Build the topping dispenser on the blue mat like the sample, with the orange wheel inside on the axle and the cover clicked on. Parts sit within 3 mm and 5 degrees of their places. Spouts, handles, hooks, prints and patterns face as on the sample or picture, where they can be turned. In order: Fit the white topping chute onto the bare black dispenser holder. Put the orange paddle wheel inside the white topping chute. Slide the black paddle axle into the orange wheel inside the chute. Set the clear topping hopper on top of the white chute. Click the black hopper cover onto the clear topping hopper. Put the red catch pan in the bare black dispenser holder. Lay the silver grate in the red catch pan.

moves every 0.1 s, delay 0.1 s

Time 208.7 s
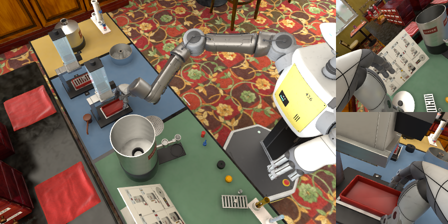C558 R438758425473595483446500584059t512512634i526588635m507588635r489546560e533695469 L584657304500600500593500537077t511495634i526403636m507402635r489457571e665635253

Rt500499500i500501500m500501500
Ri500501500m500502500
Rt499495500i500505500m500506500r500500501
Rt499494500i500507500m500509501r500498505
Rt499496500m500510501r500497507
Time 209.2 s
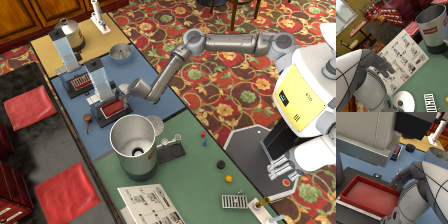C558 R438758425473595483446500584066t512509634i526591635m507591634r489546561e533695469 L584657304500600500593500537077t511495634i526403636m507402635r489457571e665635253

Rm500505501r500497507
R505491503m500499500r500499506
R513478508r500500504
R521469514
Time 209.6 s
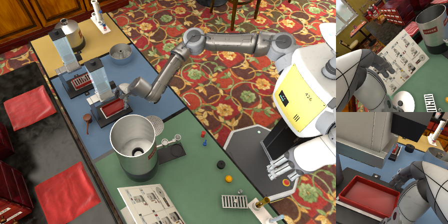C558 R439756426473595483446500584074t511506634i526596635m507597636r489543569e533694470 L584657304500600500593500537077t511495634i526403636m507402635r489457571e665635253

R528468520
R529473520r500500501
R524479516e508485524
R515487510
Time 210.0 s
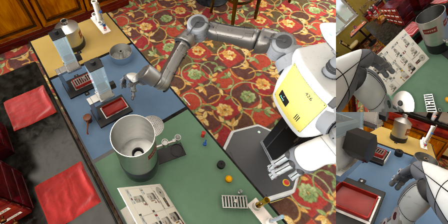C558 R450744433472594483446500584073t511506634i526596635m507596635r489543571e537687485 L584657304500600500593500537077t511495634i526403636m507402635r489457571e665635253

R507494504
hold
R501499500
hold
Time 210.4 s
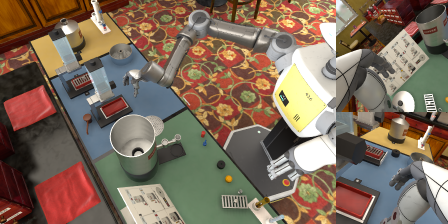C558 R452742435473595483446500584073t511506634i526596635m507596635r489543571e539684489 L584657304500600500593500537077t511495634i526403636m507402635r489457571e664635253

Ri500501500m500499500
Rt500496500i498505501m499486496
Rt498491500i494511500m498463480
Rt498486499i494513499m499456460
Rt498488499i493508499m501467456
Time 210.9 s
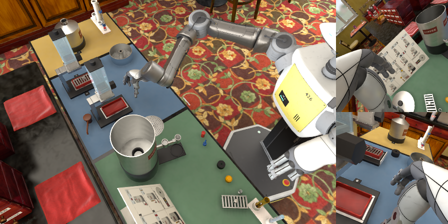C558 R452742435473595483446500584070t510500634i522604636m505569624r489543571e539684489 L584657304500600500593500537077t511495634i526403636m507402635r489457571e664635253

Ri496506499m501486469
hold
Rm500499493
Rm500501495
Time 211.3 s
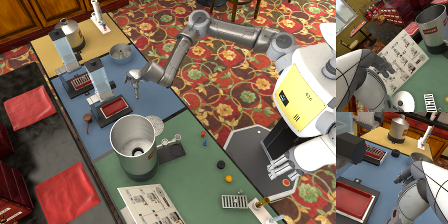C558 R452742435473595483446500584072t509490633i517612635m506546585r489543571e539684489 L584657304500600500593500537077t511495634i526403636m507402635r489457571e664635253

B499504500
B495515500
B490530500
B485543499
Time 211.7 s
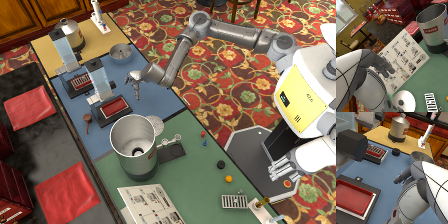C558 R454743433473595482446501584073t509490633i517611635m506547580r489543571e540684487 L585657302500600499593500537077t511495634i526403636m507402635r489457571e666635251

B483549499
B484548500
B488539500
B492525500
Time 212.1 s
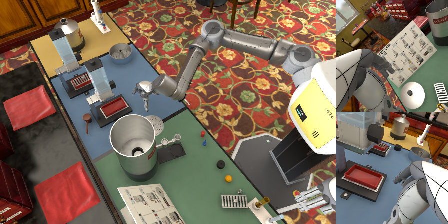C558 R467741413472595483446500584073t509490633i517611635m506547580r489543571e552684470 L599657282499600500593501536077t511495634i526403636m507402635r489457571e677635234

B497510500
hold
hold
hold
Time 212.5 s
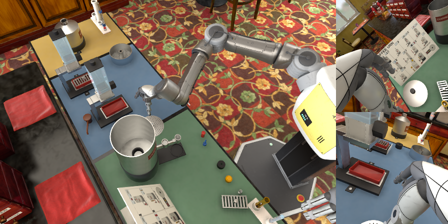C558 R468742411473595483446500584073t509490633i517611635m506547580r489543571e556684464 L600657280500600500593500536077t511495634i526403636m507402635r489457571e680634229

hold
hold
hold
hold
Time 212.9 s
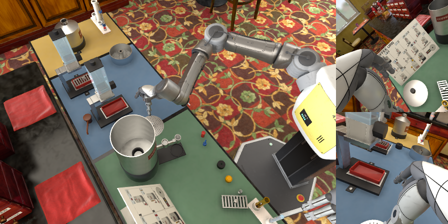C558 R469742410473595483446500584073t509490633i517611635m506547580r489543571e556684465 L600657279499600500593501536077t511495634i526403636m507402635r489457571e681635228

hold
hold
R510488491499493501500t500502500i499499500
R518477482499486502500t501506501i500495501
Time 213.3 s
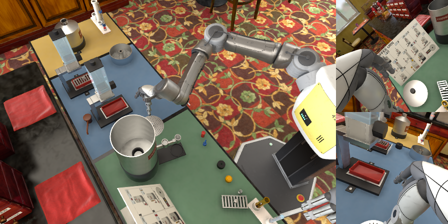C558 R469742410473595482445500584072t509490633i517611635m506547580r489543571e556684465 L600657279500600500593500536077t511495634i526403636m507402635r489457571e681635228

R522471479498482503500t502508501i500493501
R523471477498481502500t502510500i500492499
R523471477498481502500t502510500
R523472476497481501500t502510500i500497498e508486512
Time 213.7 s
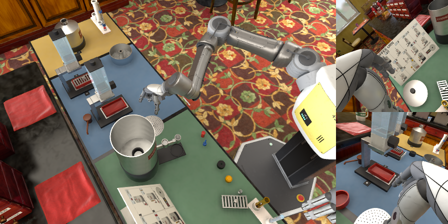C558 R478730400475593474426499567056t510501634i516599637m506547580r489543571e559679471 L600657279500600500593500536077t511495634i526403636m507402635r489457571e681635228

R523472476497481501500t502510500i500496499e507485509
R523472476497481501500t502510500i500493500e507487509
R524473476497481501500t502510500i500490500e506489507
R524475475497482501500t502510500i500489500e505488505
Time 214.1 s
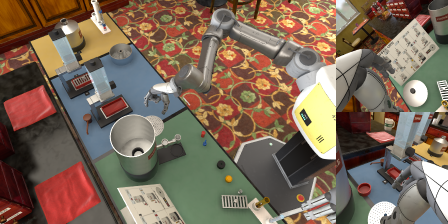C558 R488719390482592464410499544041t512513634i516593635m506547580r489543571e562673476 L600657279500600500593500536077t511495634i526403636m507402635r489457571e681635228

R525477473497482501500t502509500i500489500e504490504
R526480472497481501500t501508500i500489500
R526482472497481500500t501507500i500489500
R527484471496481500500t501506500i500494500
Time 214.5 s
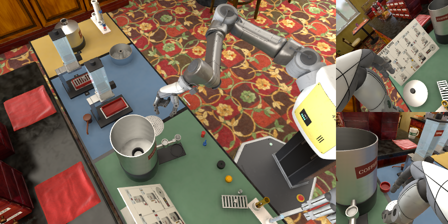C558 R499709378491590457402499518023t514524634i517580635m506547580r489543571e564669478 L600657279500600500593500536077t511495634i526403636m507402635r489457571e681635228

R528488470496481500500t500501500i499495500
R528491469497481500500t500502500i499496500
R528493469497481499500i500496499
R528495469496481499500t501511498i502489498m500500498r500500498e495497491
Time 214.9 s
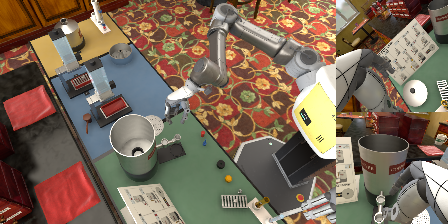C558 R511705365503588453400499491017t515527634i516574635m506547580r489543571e564668477 L600657279500600500593500536077t511495634i526403636m507402635r489457571e681635228

R528498469496481499500t500501500i500499500m501500500r500501500e493500488
R529500468497481499500t500504499i500496499r500500499e491503486
R528502468497482499500t499496501i499505501m500500501r500500501e490505485
R528504468497482499500
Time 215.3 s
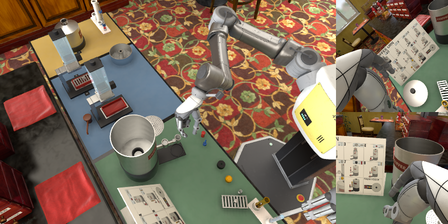C558 R524704351518586452407499464010t516532633i517569634m507547580r489544571e561668473 L600657279500600500593500536077t511495634i526403636m507402635r489457571e681635228

R528506469497482498500
R528509469497481498500
R527511469497481498500
R526514469497481498500
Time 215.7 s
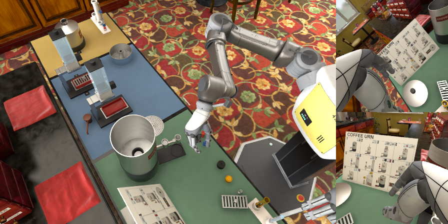C558 R536707337533583456420499440014t515529634i517572635m507547580r489543571e557671465 L600657279500600500593500536077t511495634i526403636m507402635r489457571e681635228

R526516470498482498500
R526518471498482498500e489508472
R525520472498482497500e489512468
R524522472498482497500e490516468
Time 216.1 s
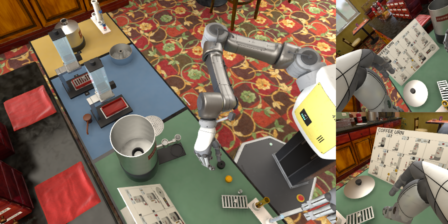C558 R548715325546581464439500421014t515529634i517572635m507547580r489543571e552675454 L600657279500600500593500536077t511495634i526403636m507402635r489457571e681635228

R523525473498481497500e491523466
R522526474498482498500
R522526475499482498500
R522528475499482498500
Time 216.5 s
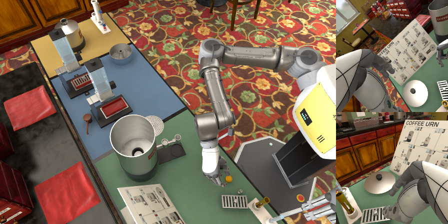C558 R558726313558578477463500407014t515529634i517572635m507547580r489543571e548683439 L600657279500600500593500536077t511495634i526403636m507402635r489457571e681634228

R521529476499482497500
R520531477499482497500
R516532482499484498500
R512534488500487499500
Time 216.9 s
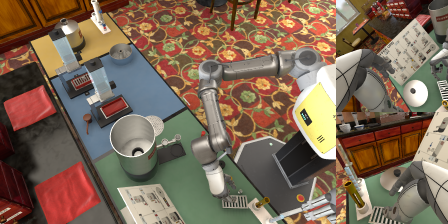C558 R566739304566575493489500401014t515529634i517572635m507547580r489543571e548697422 L600657279500600500593500536077t511495634i526403636m507402635r489457571e681634228

R506529494500493500500
R502522499
R500512501e501505498
hold
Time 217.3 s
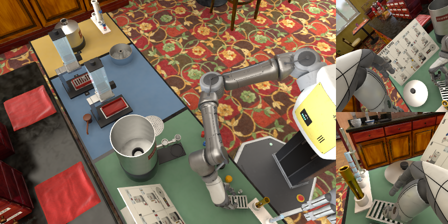C558 R569750301567574499498500400014t515529634i517572635m507547580r489543571e551707413 L600657279500600500593500536077t511495634i526403636m507402635r489457571e681634228

R501499501
hold
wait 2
R500499502
hold
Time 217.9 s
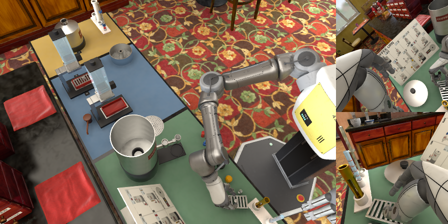C558 R569751301567575499498500400014t515529634i517572635m507547580r489543571e551707413 L600657279500600500593500536077t511495634i526403636m507402635r489457571e681634229

hold
hold
R507508501
R511516501t500502500i499499500
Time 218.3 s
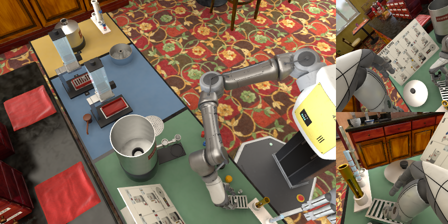C558 R569751301566575499498500400014t515529634i517572635m507547580r489543571e551707413 L600657279500600500593500536077t511495634i526403636m507402635r489457571e681634228

R509519501499500499500t500503500i500499500
R503515500t501508498i501493498m500500499r500500499
R501509501t500501500i500498500m500500501r500500501
Rt500504499i500496499m500500499r500500499
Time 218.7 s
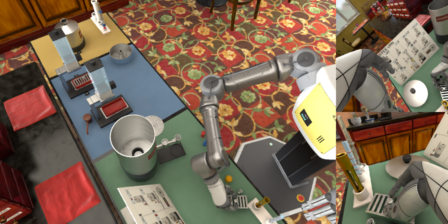C558 R572759301567574498498500400007t516534633i517568634m507547579r489543571e552712413 L600657279500600500593500536077t511495634i526403636m507402635r489457571e681635228

Rt500507498i500494498m500500497r500500497
R501499501t500499501i500500501m500500501r500500501
Rt500498501i500500501m500500502r500500501
Rt499502500i500498500m500500501r500500501
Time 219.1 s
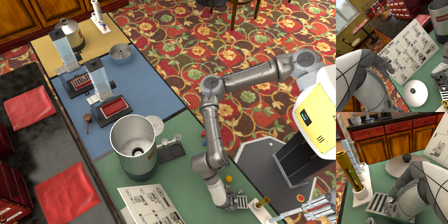C558 R572759301567574498498500400005t516535634i517567635m507547579r489543570e552712413 L600657279500600500593500536077t511495634i526403636m507402635r489457571e681634229

Rt501515496i502487496m500500497r500500497
Rt502521493i503481493
Rt502519494m500500497r500500497
Rt501518494m500500497r500500497
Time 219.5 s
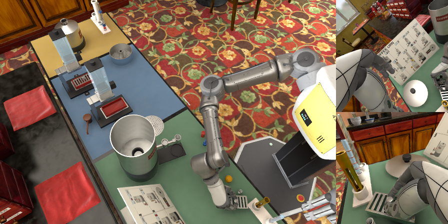C558 R572759301567574498498500400001t517539633i517564634m507547577r489543568e552712413 L600657279500600500593500536077t511495634i526403636m507402635r489457571e681634229

Rt501518494m500500497r500500497
Rt501518493m500500497r500500497
Rt501517493m500500497r500501497
Rt501517493m500500497r500501497
R500496502t501517494m500500497r500501497
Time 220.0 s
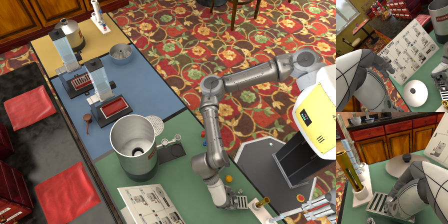C558 R572759301567574498498500400001t517539633i517564634m507547573r489544564e552712413 L600657279500600500593500536077t511495634i526403636m507402635r489457571e681634229

R498481503500502500500t501517494m500500497r500501498
R496465506500504500500t501517494m500500497r500501498e492476510
R491456513500508501500t501517494m500501498r500501499e490468521
R486455519501512500500t501517494m500501498r500501499
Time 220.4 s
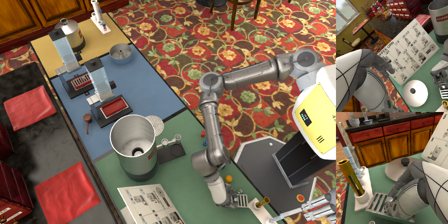C558 R571752302567574496495500400001t517539633i517564634m507547569r489545561e550707416 L600657279500600500593500536077t511495634i526403636m507402635r489457571e681635229

R483455522501515500500t501517494
R482455523501515500500t501517494
R481456524500515500500t501517494
R481457525500515499500t501517494e502466535
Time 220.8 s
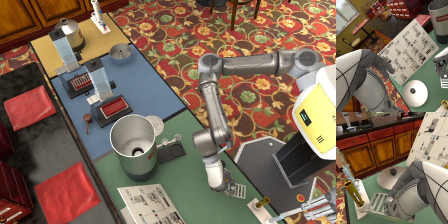C558 R563733310564575484475501403001t517539633i517564634m507548568r489546560e548693430 L600657279500600500593500536077t511495634i526403636m507402635r489457571e681635229

R481458525501515499500t501517494
R481458525501515500500t501517494
R480458526500515500500t501517494
R479459527500515499500t501517494
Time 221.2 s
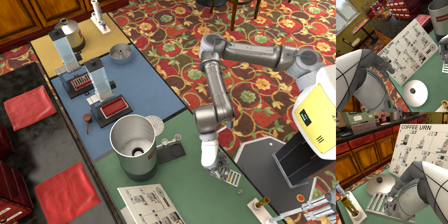C558 R554715319559575471454502411001t517539633i517564634m507548568r489546560e549678445 L600657279500600500593500536077t511495634i526403636m507402635r489457571e681635229

R478461527501515499500t501517494
R478462528501515500500t501517494
R477464530501515500500t501517494e515475527
R476466531501515500500t501517494e515477524
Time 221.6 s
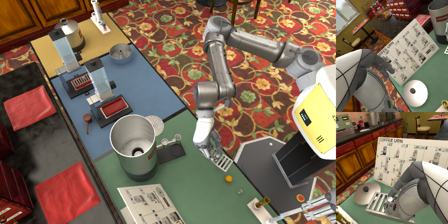C558 R544699330552575458435503424001t517539633i517564634m507548568r489546560e554667458 L600657279500600500593500536077t511495634i526403636m507402635r489457571e681635229

R474469532501515500500t501517494e515481522
R472472533500515499500t501517494e515485521
R471475535500515499500t501517494
R471478536501515500500t501517494
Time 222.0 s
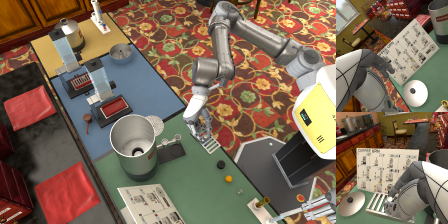C558 R532685343542575448420504441001t517539633i517564634m507548568r489546560e561658469 L600657279500600500593500536077t511495634i526403636m507402635r489457571e681635228

R470482537501516500500t501517494
R469485537501516500500t501517494
R468490538501515499500t501517494
R467494538500515499500t501517494e511497513
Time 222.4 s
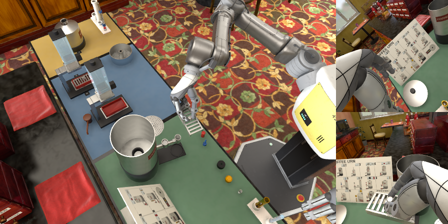C558 R519678358529575441408505461001t517539633i517564634m507548568r489546560e568655477 L600657279500600500593500536077t511495634i526403636m507402635r489457571e681635228

R467499539500515500500t501517494e510498512
R468502539501516500500t501517494
R468505538501516500500t501517494
R469509537500515500500t501517494
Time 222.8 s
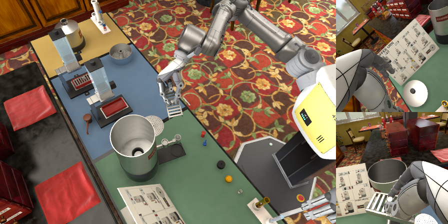C558 R503677374517575436402506482001t517539633i517564634m507548568r489546560e572654483 L600657279500600500593500536077t511495634i526403636m507402635r489457571e681635228

R470513536500515500500t501517494
R472516537501516500500t501517494
R474519537501516499500t501517494
R475522535500516499500t501517494e502508505
